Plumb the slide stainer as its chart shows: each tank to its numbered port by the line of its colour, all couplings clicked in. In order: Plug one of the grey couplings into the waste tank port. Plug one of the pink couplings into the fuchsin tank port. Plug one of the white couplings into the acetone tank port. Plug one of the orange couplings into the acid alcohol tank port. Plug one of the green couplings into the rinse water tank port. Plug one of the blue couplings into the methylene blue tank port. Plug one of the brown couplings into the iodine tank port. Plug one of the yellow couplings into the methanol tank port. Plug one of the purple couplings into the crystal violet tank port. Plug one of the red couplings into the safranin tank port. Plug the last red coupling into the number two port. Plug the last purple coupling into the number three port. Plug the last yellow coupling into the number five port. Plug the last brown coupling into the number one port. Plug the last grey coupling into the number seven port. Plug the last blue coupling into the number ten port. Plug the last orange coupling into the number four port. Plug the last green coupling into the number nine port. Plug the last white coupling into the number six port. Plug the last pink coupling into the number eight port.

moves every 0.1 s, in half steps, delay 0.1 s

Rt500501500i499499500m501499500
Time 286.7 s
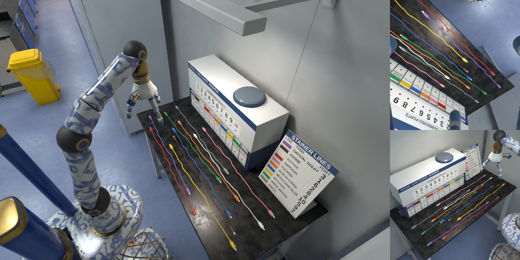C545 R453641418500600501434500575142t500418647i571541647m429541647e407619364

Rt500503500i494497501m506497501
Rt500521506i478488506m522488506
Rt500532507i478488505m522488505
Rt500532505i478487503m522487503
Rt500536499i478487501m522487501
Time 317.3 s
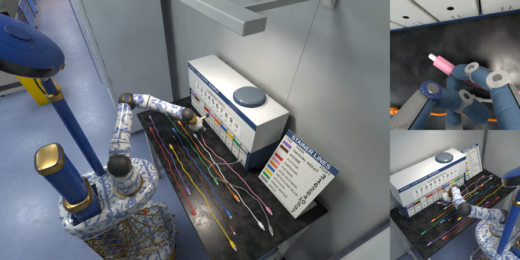C545 R503751506529586543489547413012t500528601i507502644m493502643e406676482

R496490501502534508500
R498490500502534508500
R496492501504534507500
R496490501504536507500
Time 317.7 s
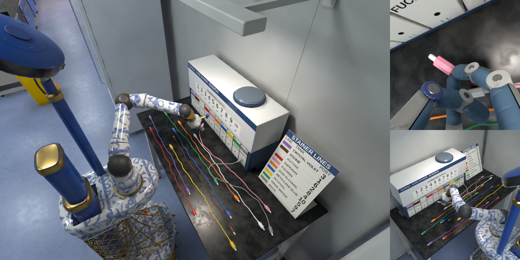C545 R503749506534587535463547420012t500528601i507502644m493502643e402676483

R499490502504536509500e485514506
R499492502506534509500
R500494502506534507500
R505496503505532505500
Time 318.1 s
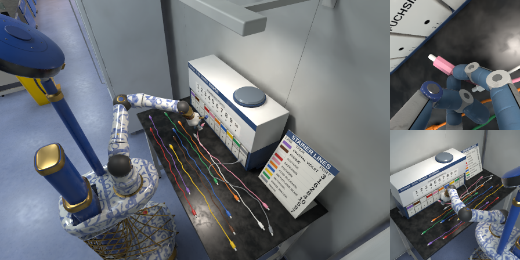C545 R502747506537588529440547435012t500528601i507502644m493502643e398678483

R508502506505528505500
R513508511503524505500
R518514512503520503500
R521516511504514501500
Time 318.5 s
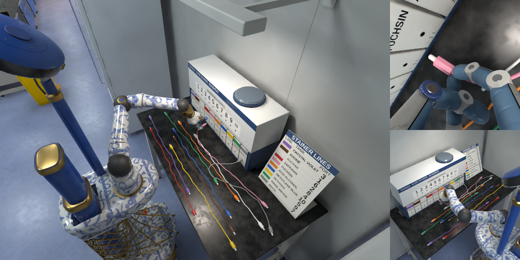C545 R504747507540589523426546451012t500528601i507502644m493502643e399681485

R519514510502510501500
R512508507
hold
R500500500502500500500
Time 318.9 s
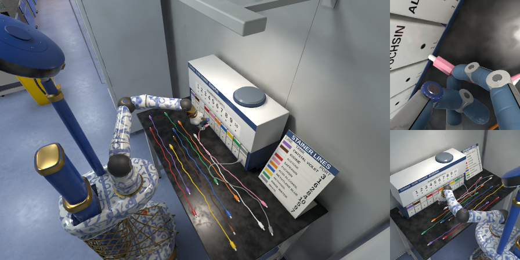C545 R508750509540589521421545458012t500528601i507502644m493502643e402684486

hold
hold
R502498500500504500500
R504500501498506500500
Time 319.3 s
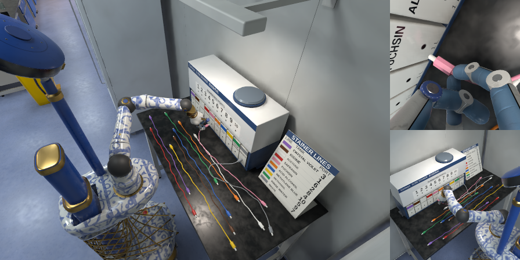C545 R508751509540589522421546458012t500528601i507502644m493502643e402684486

R505500503498506500500
R506500500500508500500
R506500500500508502500
R504500501500506502500
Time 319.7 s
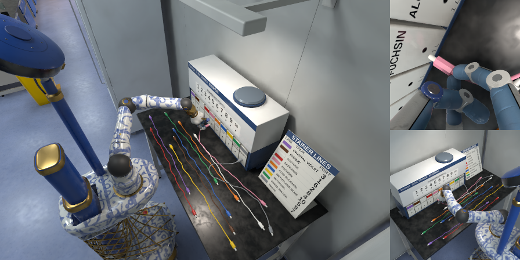C545 R509751510541589519419545462012t500528601i507502644m493502643e403686487

hold
hold
R504498501
R507498504500502500500
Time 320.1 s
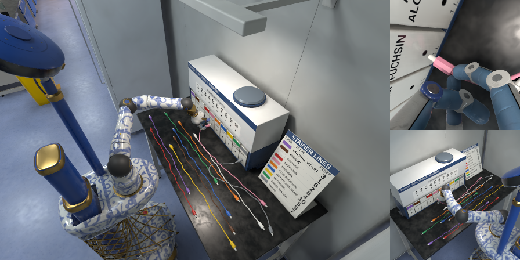C545 R510751510541589518418545465012t500528601i507502644m493502643e403686487

R507500504
R507500504
R507500502
R507498502
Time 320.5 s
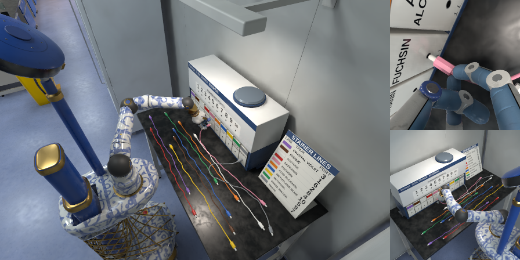C545 R512751511541589518418545465012t500528601i507502644m493502643e405687487

R507496504
R510494506
R512494505e511510503
R512496507e511510503
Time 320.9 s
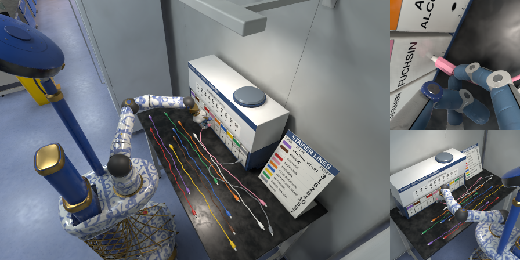C545 R513750511541590517417545465013t500528601i508503644m494504644e407687487

R510498506
Rt500500501i489496494
Rm511493492
hold
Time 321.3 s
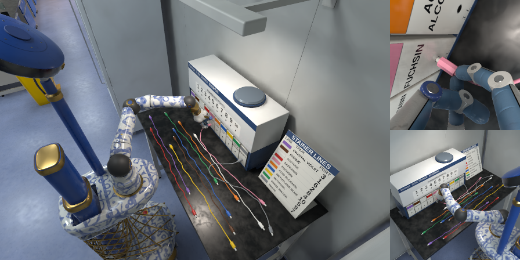C545 R514749512541590517417544465015t500528601i508505645m494506644e408688488

R507500502
R511500503
R514498505
R516496506
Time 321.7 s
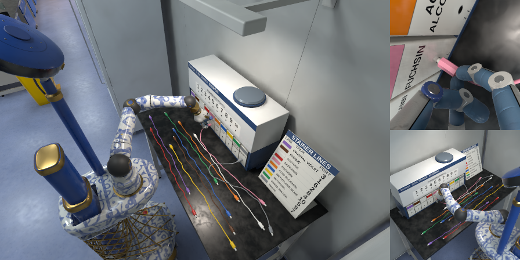C545 R514749512541590517417544465016t500528602i508507645m494508644e408688488

R520496507
R523496511t500500499
R524494513
Rt500500501
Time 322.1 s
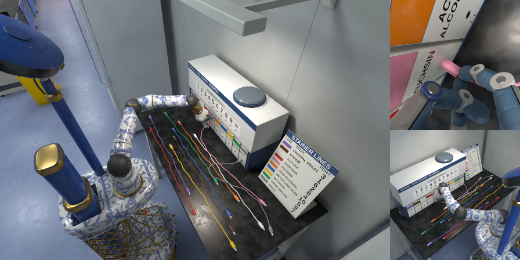C545 R517749513540590517417544465021t500529602i508510646m494513645e411688487

Rt500500501
R504504501
R495508497
R490510494
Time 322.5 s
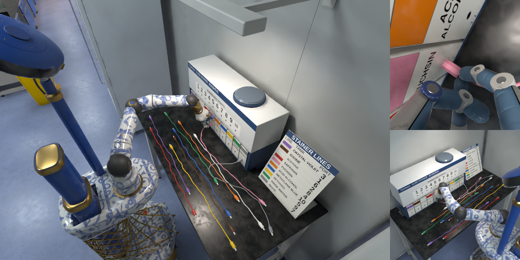C545 R516749513540590517417544465018t500529602i508507645m494510644e410688488

R492508494
R497504497
Rt500499499i489499495m512495493
hold
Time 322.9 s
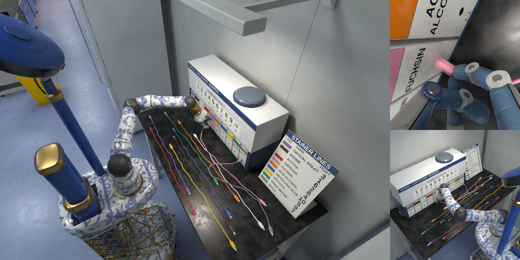C545 R515750512541589518418545465013t500528602i508502644m493504643e409688488

hold
Rt500500501i506503500m495503500
Ri509505499m491505499
hold
Ri505504501m493504501
Ri499501502m500500503
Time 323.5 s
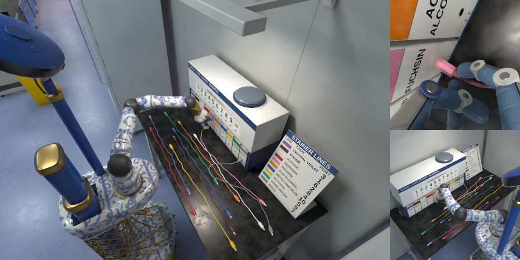C545 R515750512541589518418545465023t500528602i514506643m487508642e409688488

Rt500500499i497500503m503498503
Rt500500498m504498502
hold
Rm501499501
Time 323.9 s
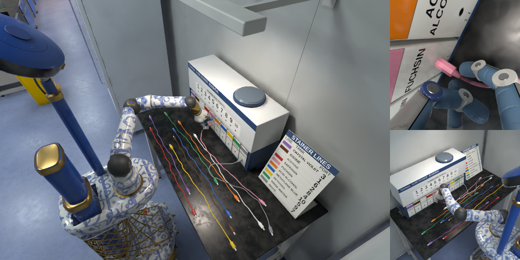C545 R515750512541589518418545465023t500528601i513507646m487508646e409688488

Rt500500501i499500500
hold
Rt500500502
R498498499
R492486494500496500500
R485472489500490500500
